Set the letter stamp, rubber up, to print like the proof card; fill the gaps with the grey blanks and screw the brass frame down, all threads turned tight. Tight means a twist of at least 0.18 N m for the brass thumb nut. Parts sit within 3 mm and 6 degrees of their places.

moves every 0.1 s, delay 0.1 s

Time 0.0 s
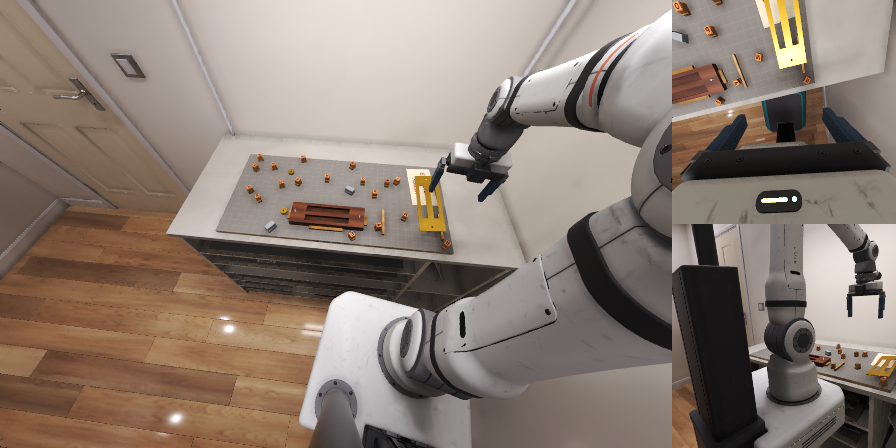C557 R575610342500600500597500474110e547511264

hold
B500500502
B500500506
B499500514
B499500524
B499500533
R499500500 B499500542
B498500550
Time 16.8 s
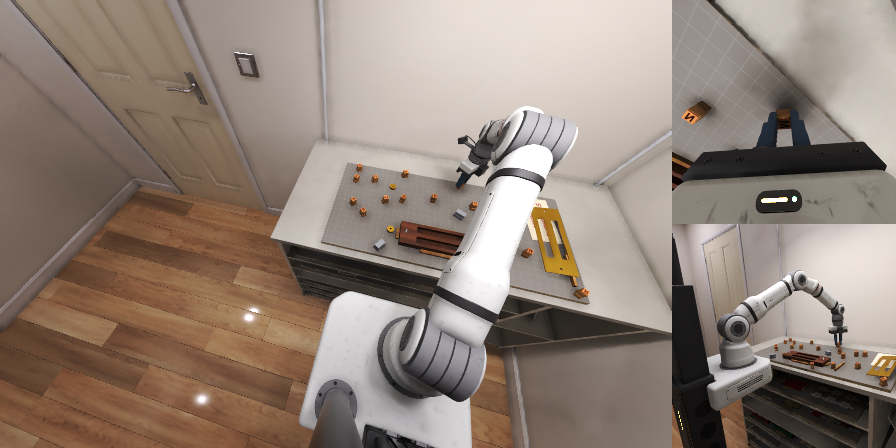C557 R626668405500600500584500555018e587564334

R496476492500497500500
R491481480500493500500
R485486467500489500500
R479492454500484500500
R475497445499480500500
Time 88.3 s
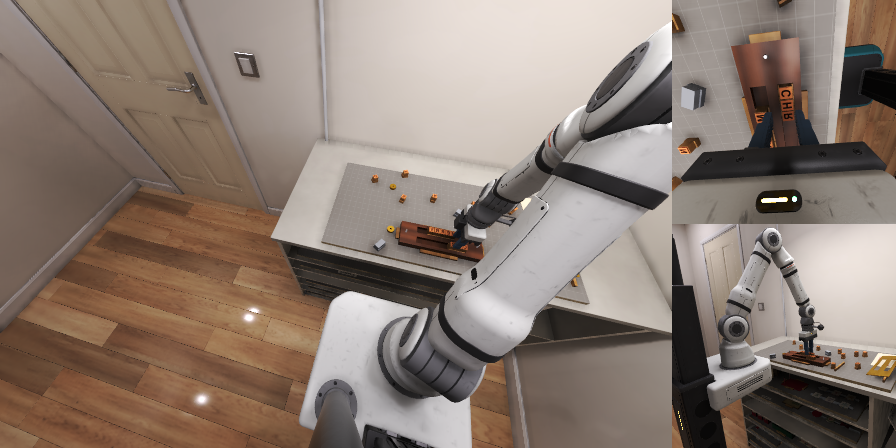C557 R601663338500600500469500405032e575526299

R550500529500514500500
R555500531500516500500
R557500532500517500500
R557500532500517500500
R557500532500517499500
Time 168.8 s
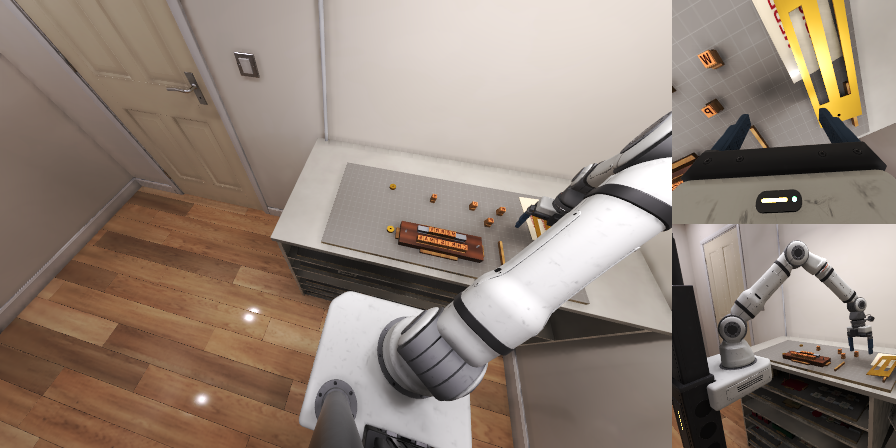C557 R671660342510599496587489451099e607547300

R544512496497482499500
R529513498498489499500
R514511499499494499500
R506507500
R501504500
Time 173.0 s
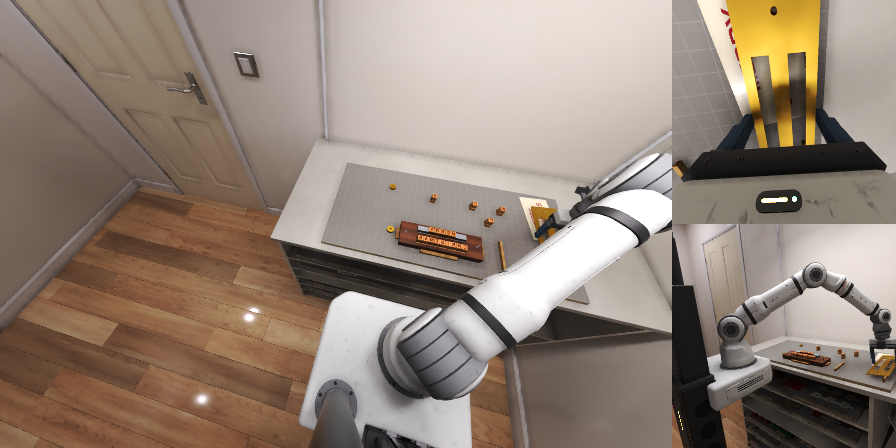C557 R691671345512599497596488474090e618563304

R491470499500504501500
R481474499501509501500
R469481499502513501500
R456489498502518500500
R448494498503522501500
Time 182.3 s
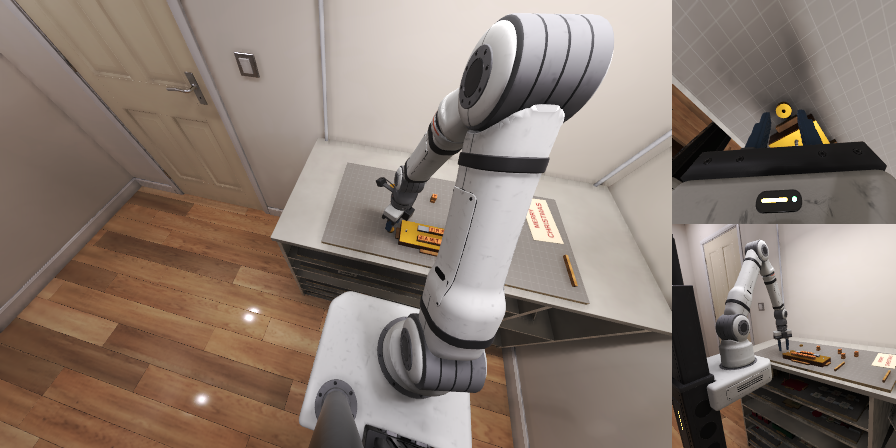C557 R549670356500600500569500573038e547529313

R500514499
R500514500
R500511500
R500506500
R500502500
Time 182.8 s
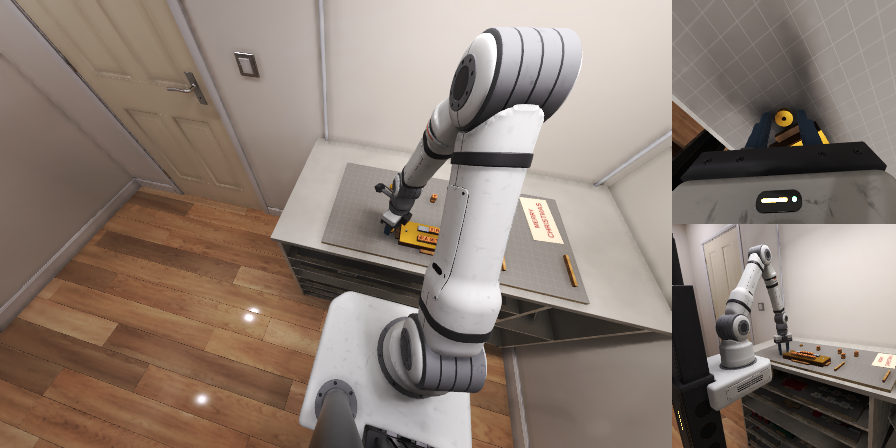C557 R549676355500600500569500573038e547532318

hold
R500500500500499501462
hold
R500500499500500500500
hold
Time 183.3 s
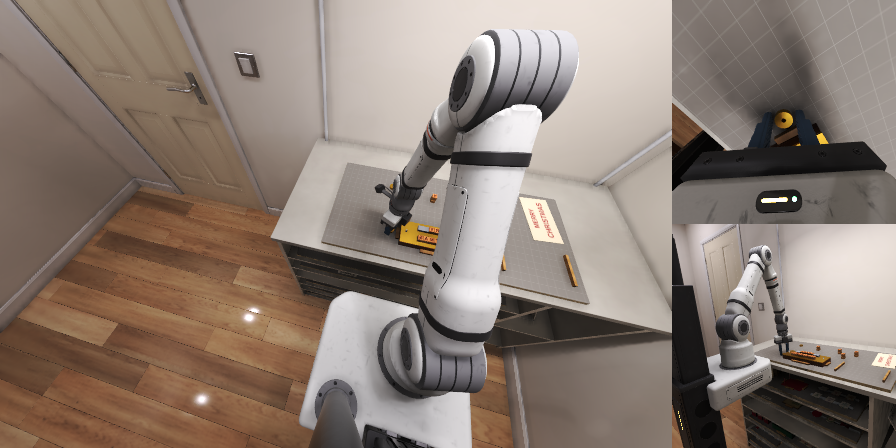C557 R549677356499600500568500573025e548532318

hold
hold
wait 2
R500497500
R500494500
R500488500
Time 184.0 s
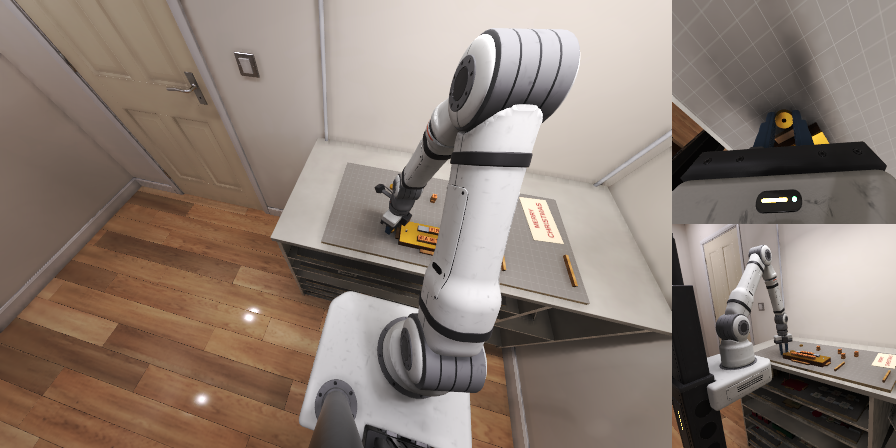C557 R549675355500600500568500573023e547532317

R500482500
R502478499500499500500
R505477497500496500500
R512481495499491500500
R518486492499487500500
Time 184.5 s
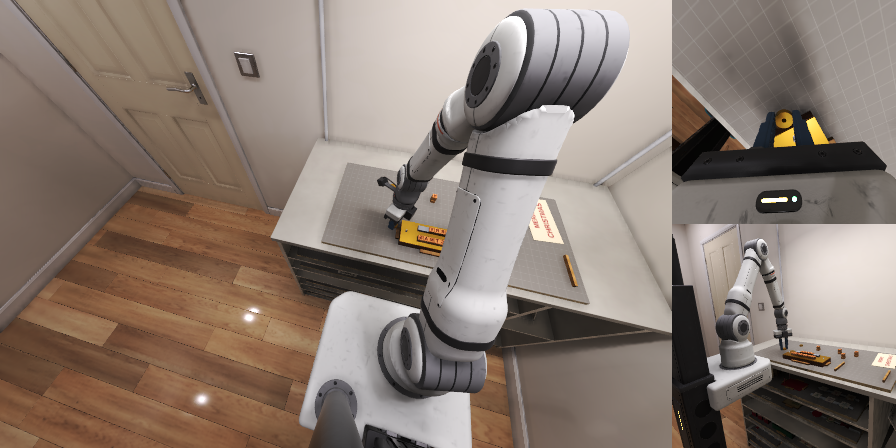C557 R552665354500600500563500577024e548526309

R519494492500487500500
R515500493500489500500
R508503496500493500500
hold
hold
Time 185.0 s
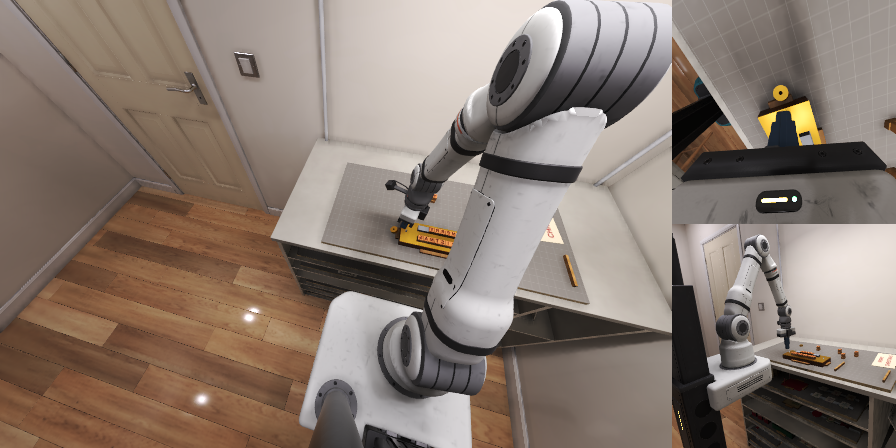C557 R558665351499600500550501587000e552525307

hold
R496500501499499497538
R491502503498498493500
R481504506496497486500
R474506508494496480500
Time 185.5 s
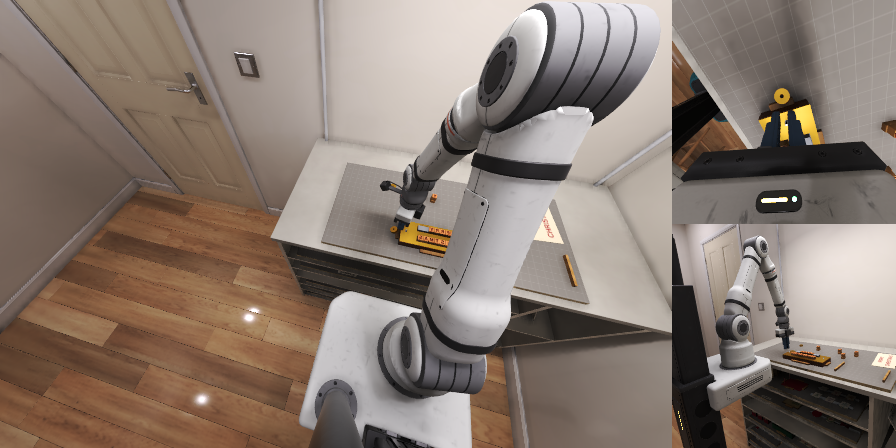C557 R554665353510599497548498588019e546526309

R479506507494496477500
R489504505495498477500
R498501502496499482500
R500500500497500489500
R501500499499500495500
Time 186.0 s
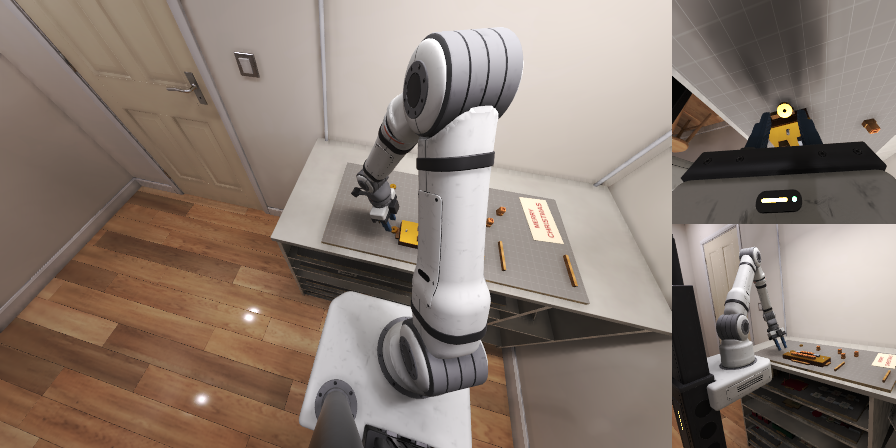C557 R548667355543590489542491590038e532533317

R501500500500500498500
hold
R500500500
hold
hold
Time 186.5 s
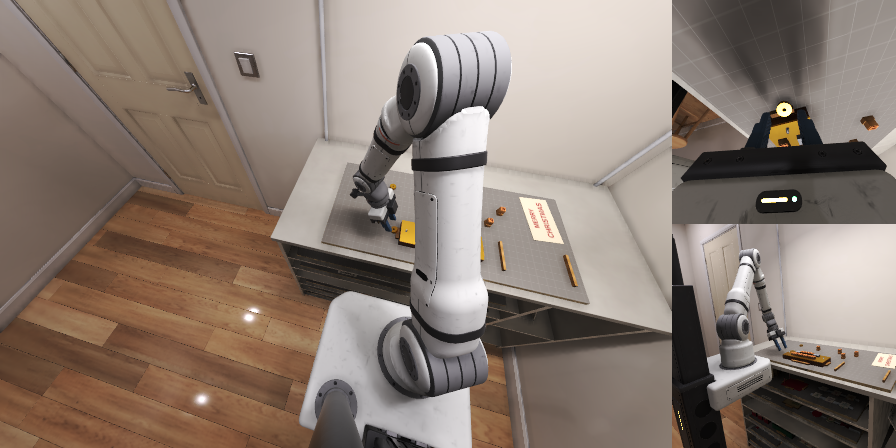C557 R548667355544589489542491590038e531533318

hold
R500501500
R501502500
R503505499
R505508498
R507511498499500501500
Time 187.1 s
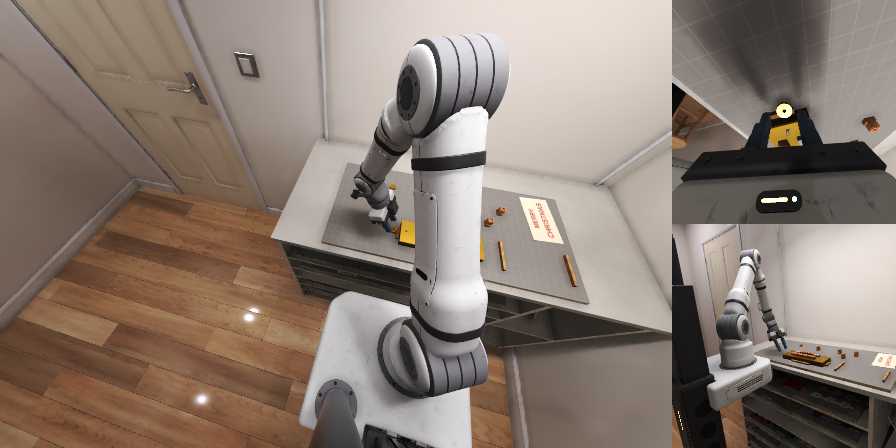C557 R550669354544589489542491590038e532534319

R507513498
R506513499
R505510498
R503506499
R502503499
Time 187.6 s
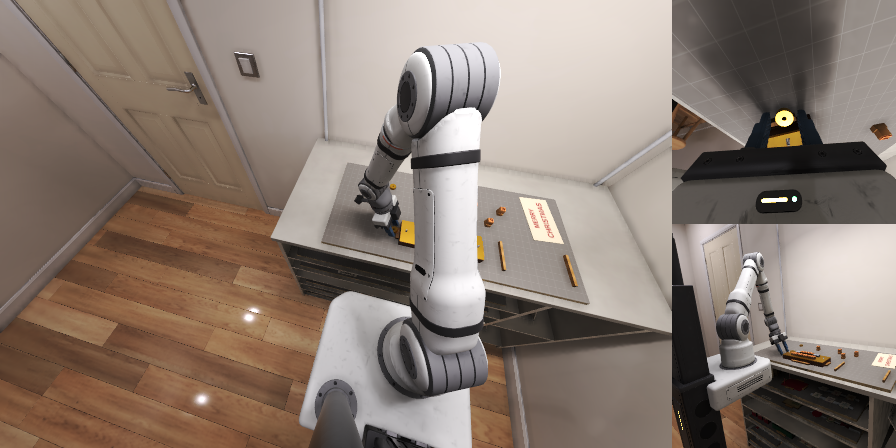C557 R552675354543589488542492590038e533537323

R501501500
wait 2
R500500500500501500462
hold
R500500500500500500500
hold
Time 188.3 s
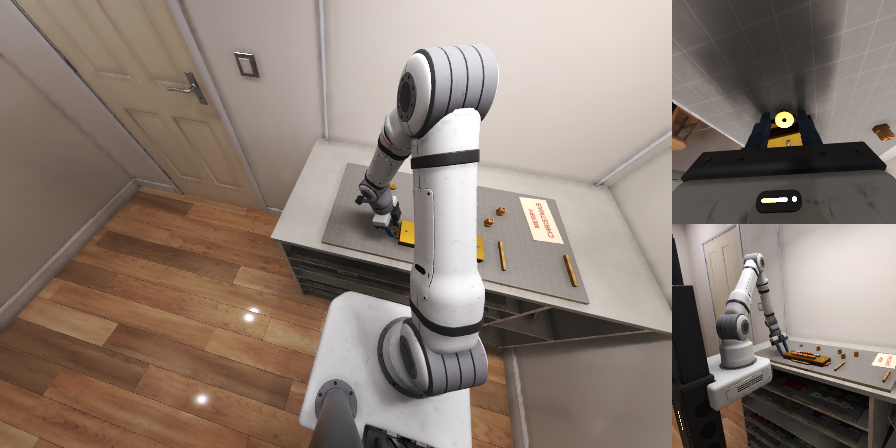C557 R553675354543589488543492590032e533538324

hold
hold
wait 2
R500497500500500501500
R500493500501500502500
R499487500501500504500
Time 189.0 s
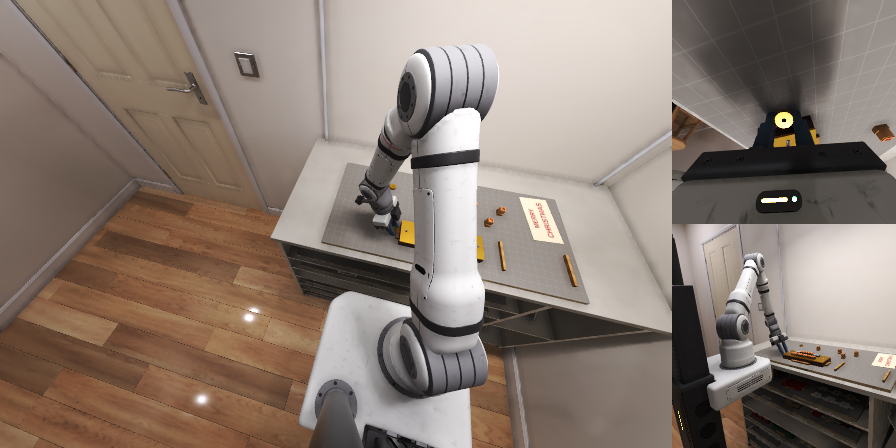C557 R553674354542590488542492590024e534536322

R499483499501500505500
R499479499501497508500
R500478498500493510500
R504481496498485512500
R508486493496475514500
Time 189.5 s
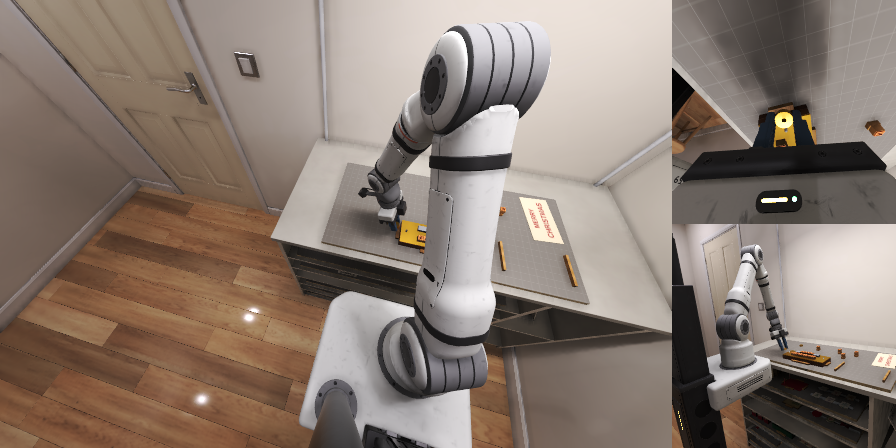C557 R552665353531595491537497593024e540527312

R511493492496467515500
R512498491496465514500
R509503492498470512500
R506506495500478511500
R502506497501488509500
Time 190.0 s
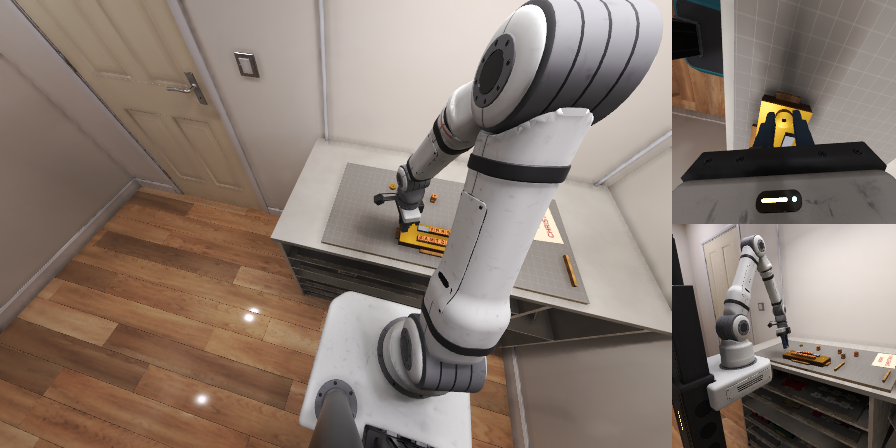C557 R557663349509600497484504599024e549524306

R500504499502495507500
R499502500502498504500
R499501500501499502500
R499501500500500501500
hold
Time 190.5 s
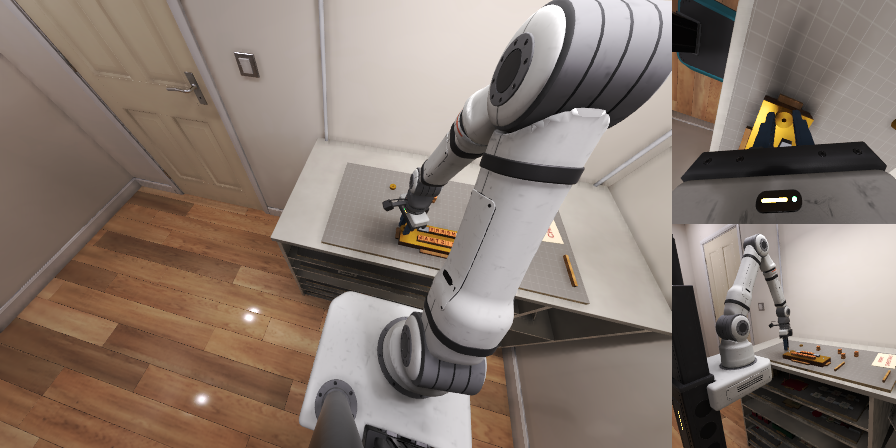C557 R557665349500600500476500597024e551524306

hold
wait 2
R502500500
R504500501
R505500501
R506500501
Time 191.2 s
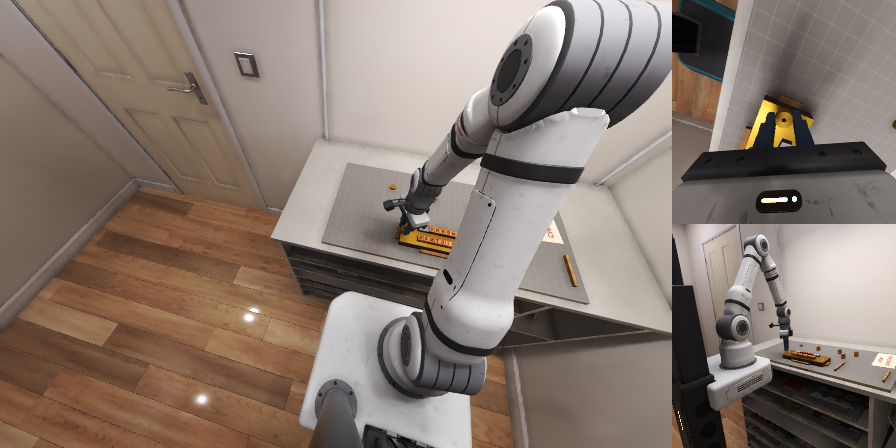C557 R558665349500600500476500597024e552524306

R506500501
R505501501
R504502501
R503502501
R502503501
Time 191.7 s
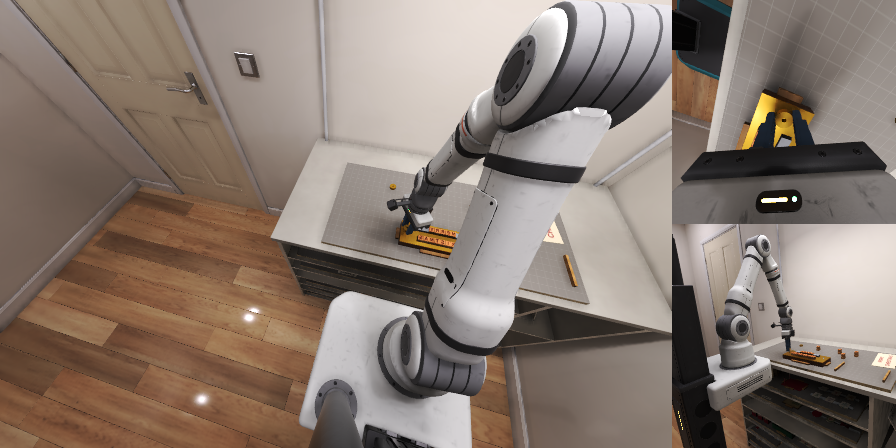C557 R561666350500600500476500597024e553525307

R501504500
R500504499
R500504499
R500504500
R500504500
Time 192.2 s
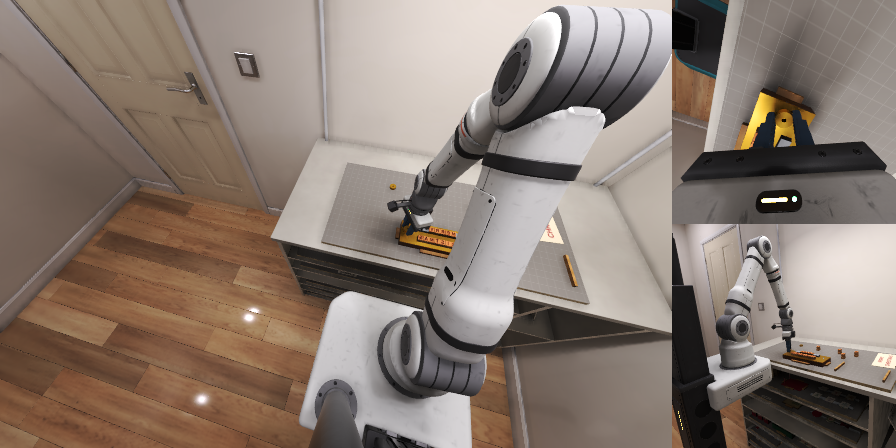C557 R561668350500600500476500597023e554526309

R500503500
R500503500
R500503500
R500500500
hold
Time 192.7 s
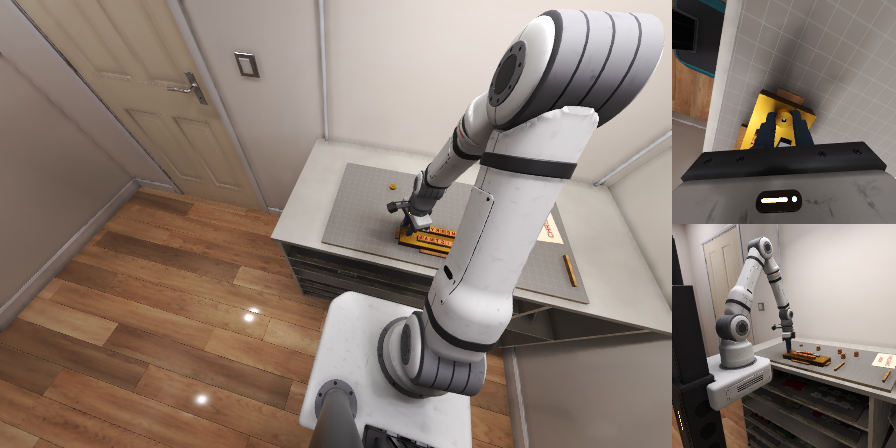C557 R561669350500600500476500597023e554527310

hold
hold
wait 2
R500500500500502500500
R500500500500514500500
R500500500500529500500
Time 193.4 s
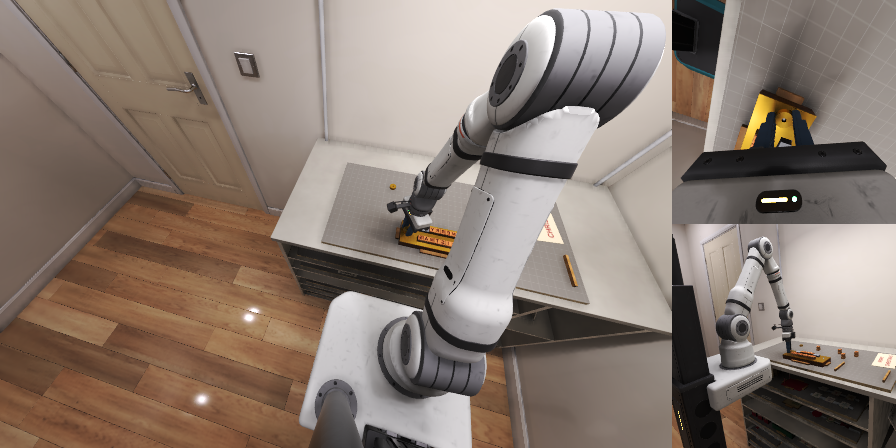C557 R561669350500600500484500599023e554527310

R500500500500542500500
R500500500500549500500
R500500500500552500500
R500501500500553500500
R500501500500554501500
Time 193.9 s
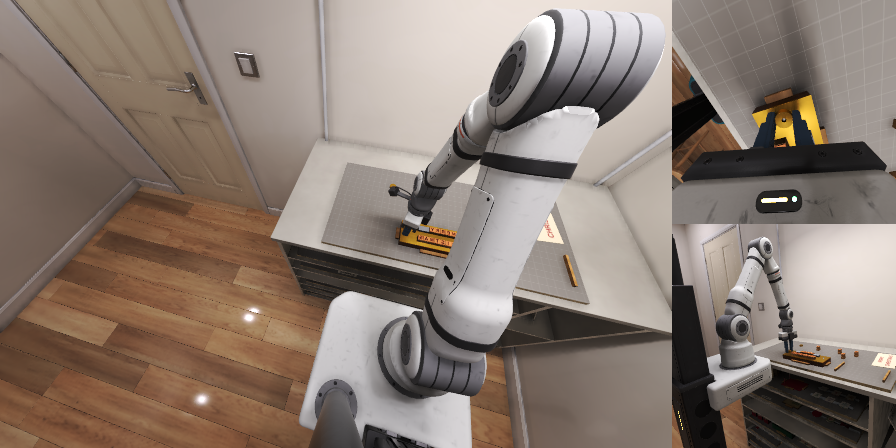C557 R561669350500600500565500576023e554527310

R500501500500554501500
R500501500500553500500
R500501500500553500500
R500501500500553500500
R500501500500554500500
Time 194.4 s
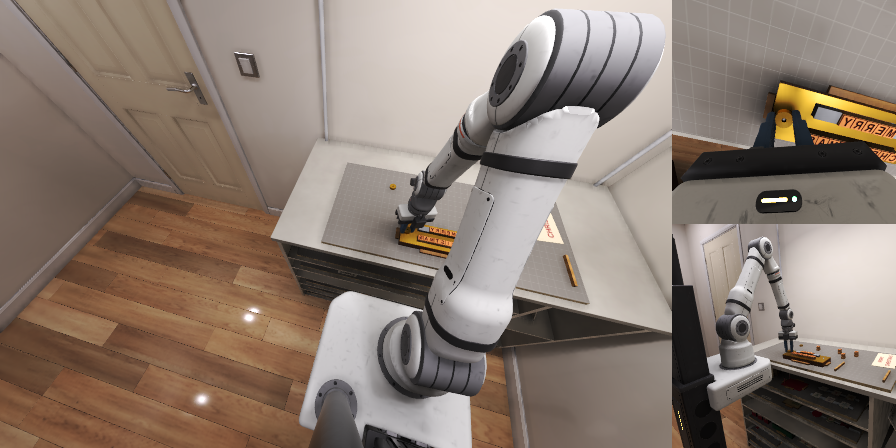C557 R561669350500600500599500490023e554527310

R500501500500554500500
R500501500500553500500
R500501500500553501500
R500501500500553501500
R500501500500554500500
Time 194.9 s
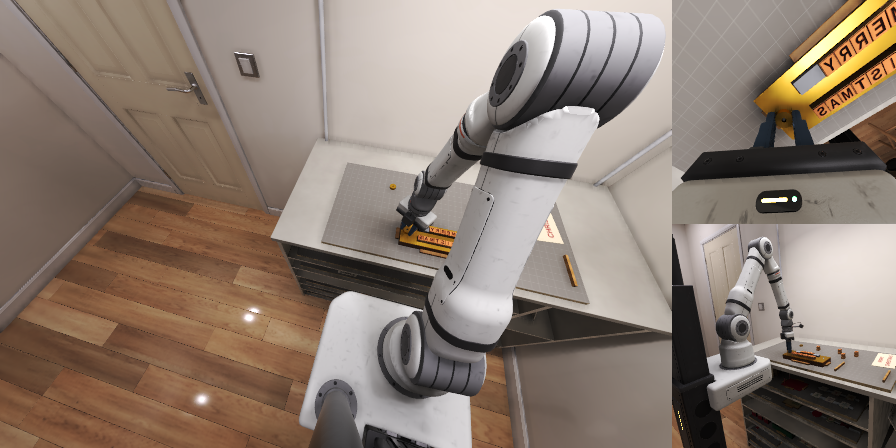C557 R561669350499600500548500412023e554527310

R500501500500554500500
R500501500500553500500
R500501500500553500500
R500501500500553500500
R500501500500554500500
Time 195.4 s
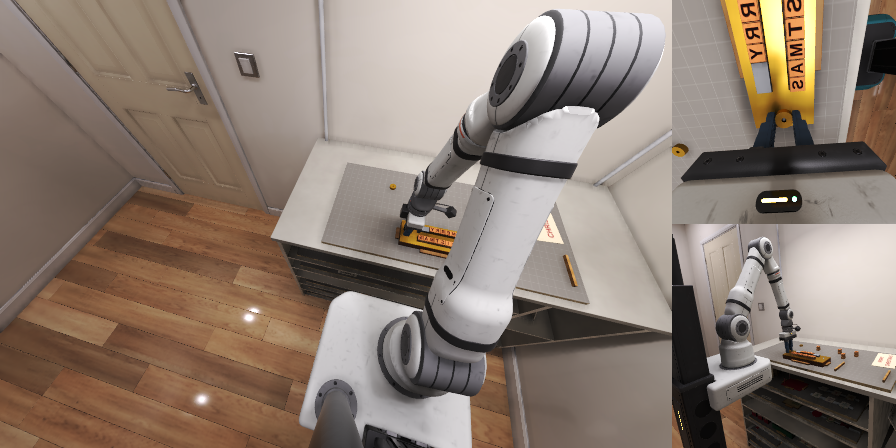C557 R561669350500600500455500411023e554527310

R500501500500554500500
R500501500500552500500
R500501500500546500500
R500501500500538501500
R500501500500523500500
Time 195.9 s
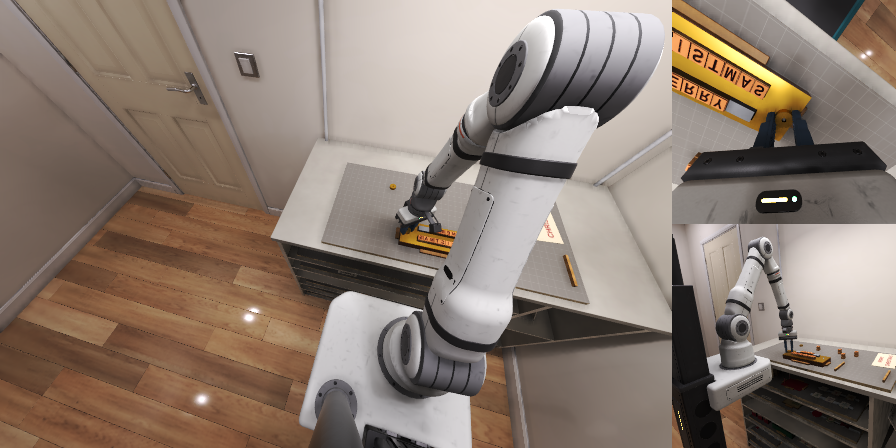C557 R561669350500600500403500476023e554527310

hold
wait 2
R500501500500500500510
R500501500500497500500
R500501500500485500500
R500501500500470500500
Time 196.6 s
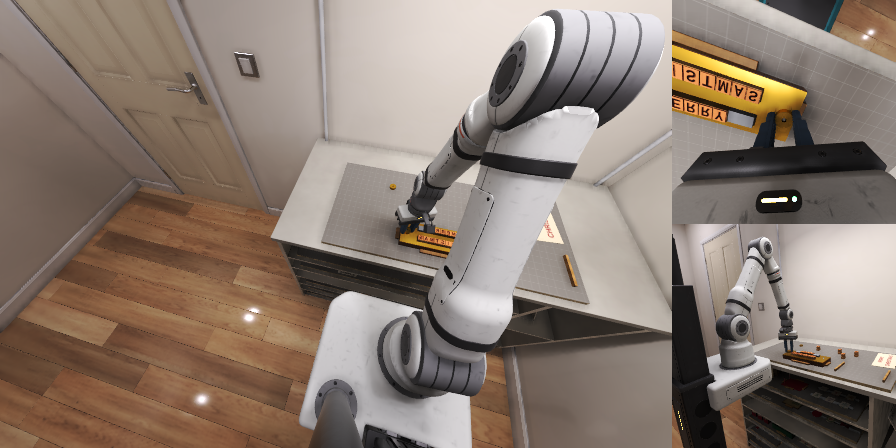C557 R561669350500600500402500480027e554527310

R500500500500456500500
R500499500500448500500
R500500500500444500500
R500500500500443500500
R500500500500443500500
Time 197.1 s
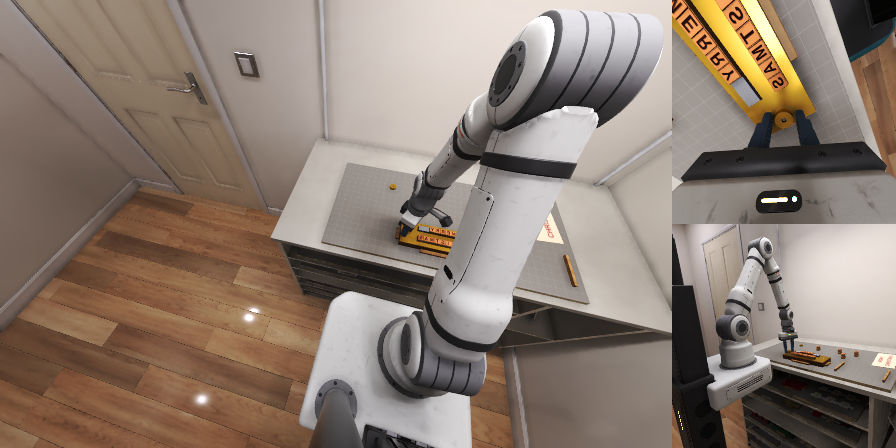C557 R561669350500600500451500413033e554527310

R500500500500443500500
R500500500500443500500
R500500500500443500500
R500499500500443500500
R500499499500443500500
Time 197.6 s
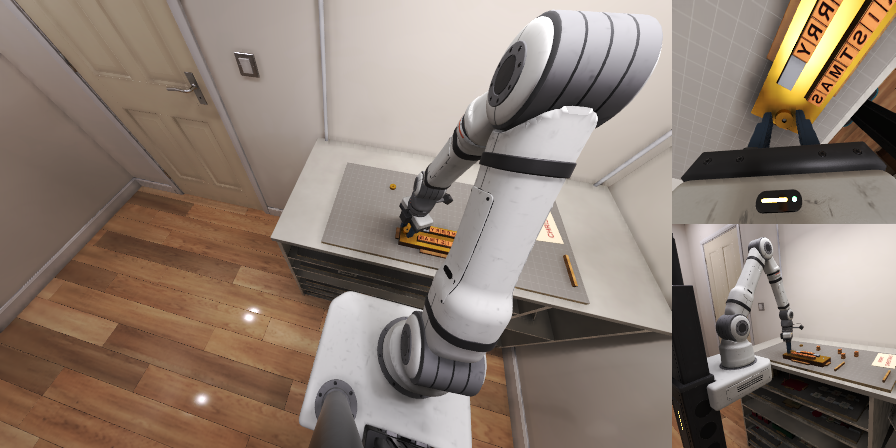C557 R561669350500600500550500413033e554527310

R500500499500442500500
R500500500500442500500
R500500500500443500500
R500500500500443500500
R500500500500443500500
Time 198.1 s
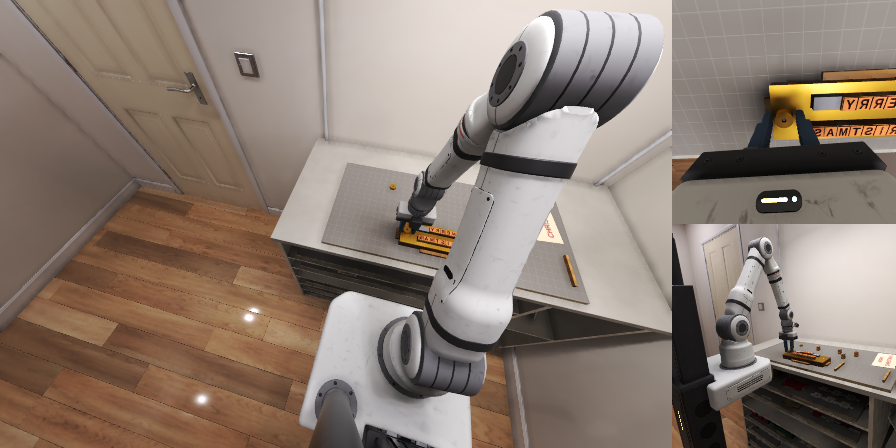C557 R561669350499600500600501499033e554527310

R500500500500443500500
R500500500500443500500
R500500500500443500500
R500500500501443500500
R500500500501443500500
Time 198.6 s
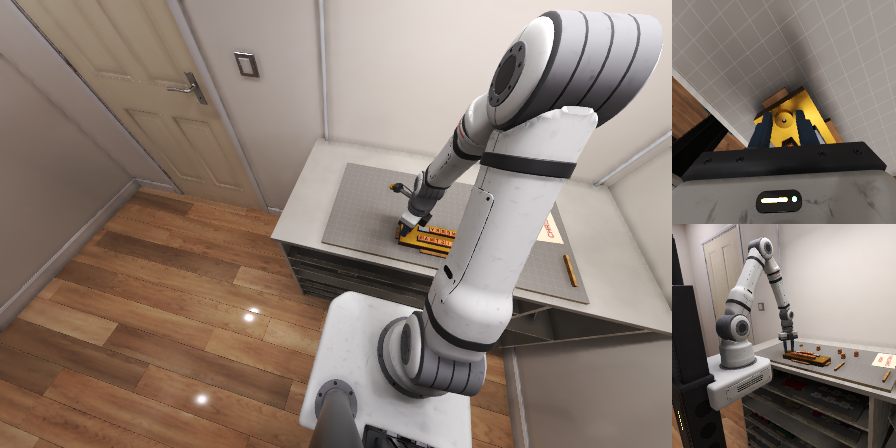C557 R561669350499600499552501585033e554527310

R500499499500443500500
R500499500500443500500
R500500500500443500500
R500500500501444500500
R500500500501451500500
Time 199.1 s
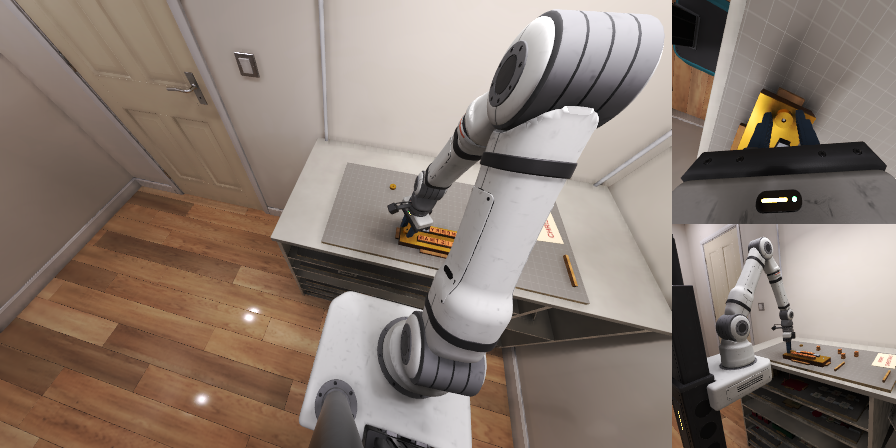C557 R561669350499600499453500588033e554527310

R500500500500461500467
R500500500500478500500
R500500500500495500500
R500500500500514500500
R500500500500529500500
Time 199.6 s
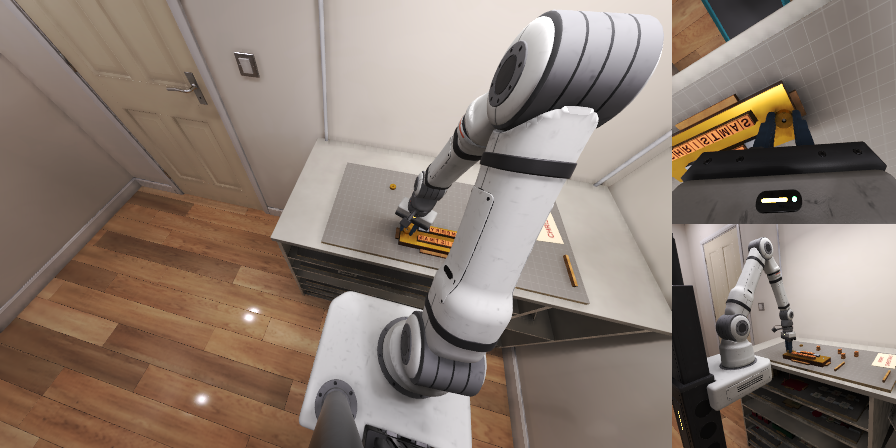C557 R561669350499600500421500561023e554527310

R500500500500543500500
R500500500500552500500
R500500500500556500500
R500500500500557500500
R500500500500557500500
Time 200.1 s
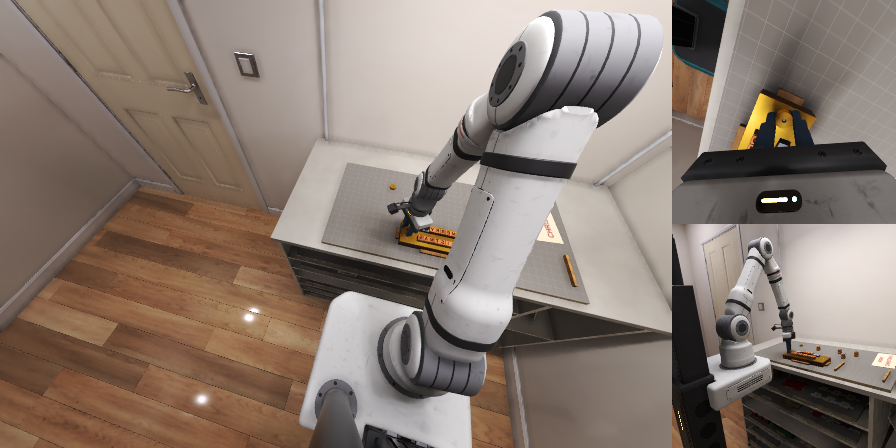C557 R561669350499600500493500600023e554527310

R500500500499557500500
R500500500499558500500
R500500500500558500500
R500500499500557500500
R500500499500557500500
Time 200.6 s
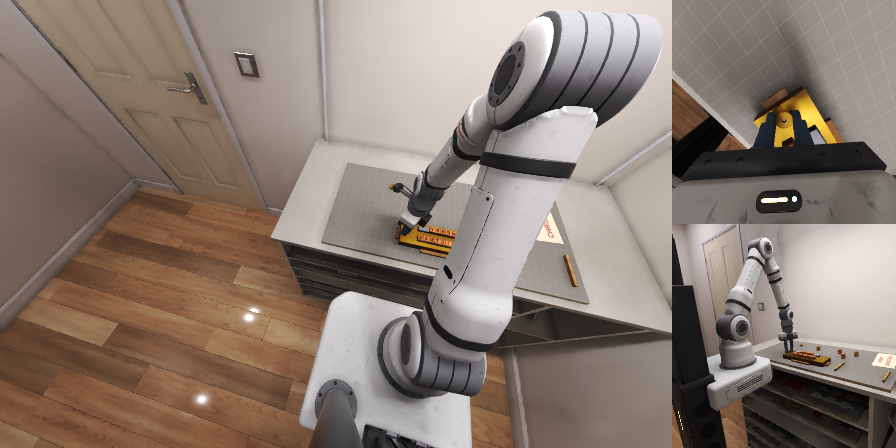C557 R561670350500600500583500556023e554527310

R500500499500557501500
R500500499500557501500
R500500499500557500500
R500500499499558501500
R500500499500558501500
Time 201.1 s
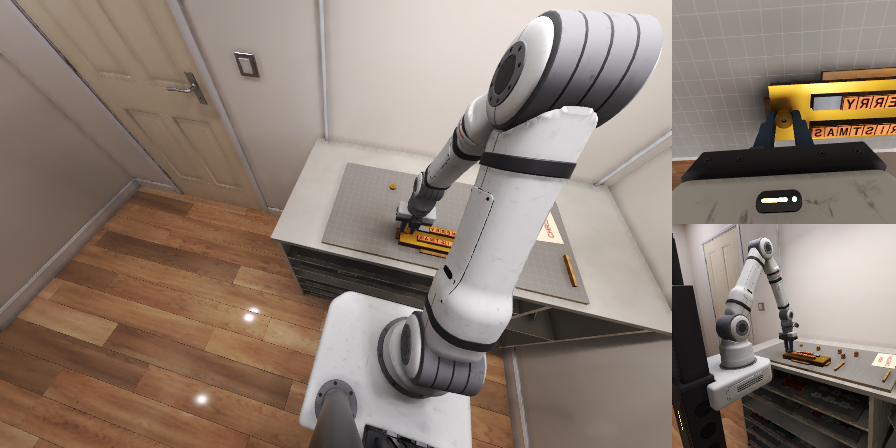C557 R561670350500600500591500458023e554527310

R500500500500557500500
R500500500500557500500
R500500500500557500500
R500500500500557500500
R500500500500557500500
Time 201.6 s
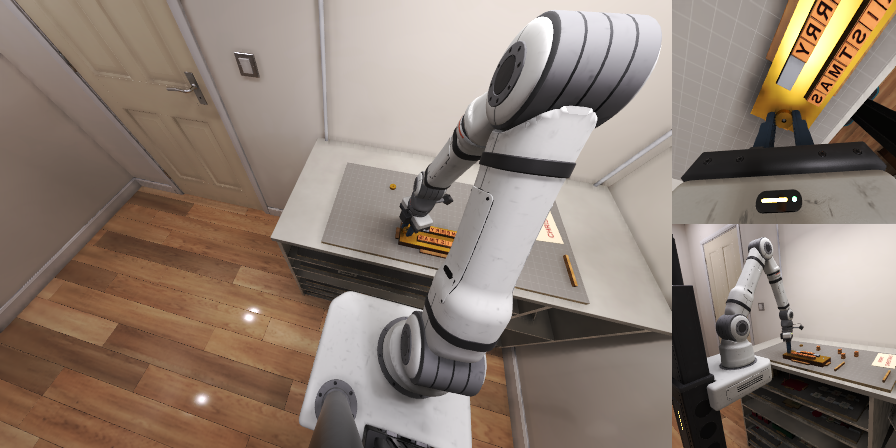C557 R561670350500600500510500400023e554527310

R500500500500557500500
R500500500500557500500
R500500500500557501500
R500500500500556500500
R500500500500549500500
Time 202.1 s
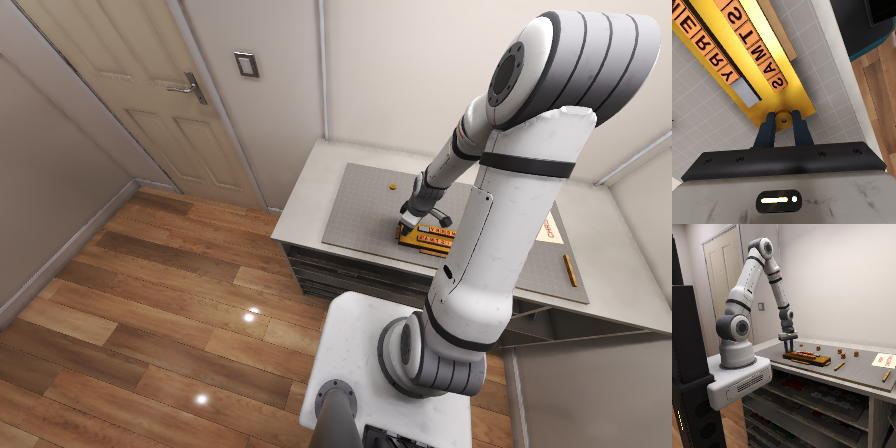C557 R561670350500600500420500441023e554527310

R500500500500539500500
R500500500500523500500
hold
hold
hold
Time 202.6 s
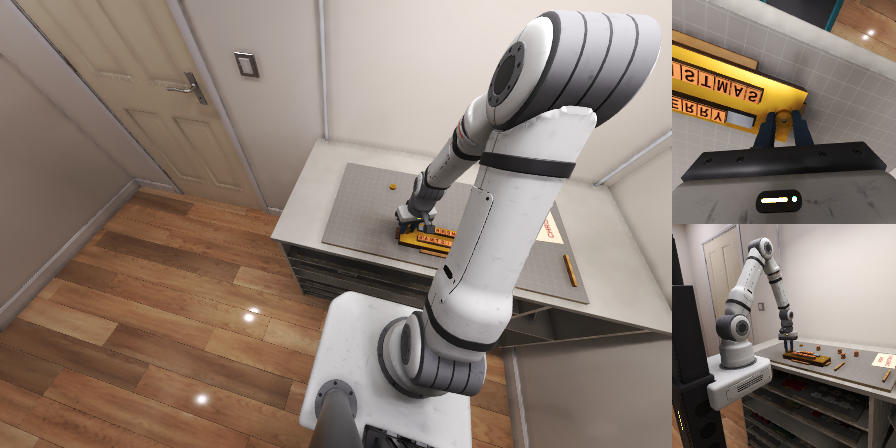C557 R561670350500600500401500484023e554527310

R500500500500500500510
R500500500500497500500
R500500500500485500500
R500500500500471500500
R500500500500457500500
R500500500500448500500
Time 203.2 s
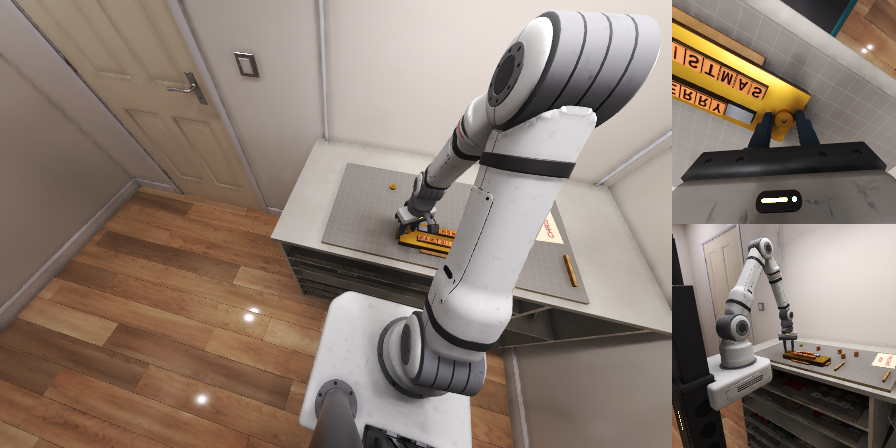C557 R561670350500600500410500456033e554527310

R500500500500444500500
R500499499500443500500
R500499499500443500500
R500500500500443500500
R500500500500443500500
